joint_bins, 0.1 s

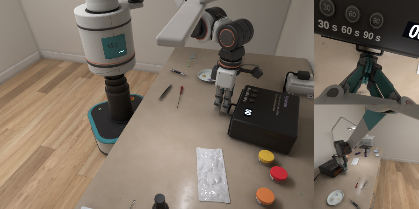R joints -12 69 128 0 90 -24, 806 170 788, 0 0 -100, 59 -81 0, 0. Torso joints 126. Camera 1249 -271 1281, -71 32 -63, 44 90 -4

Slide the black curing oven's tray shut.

128 121 130 129 124 128 0 128
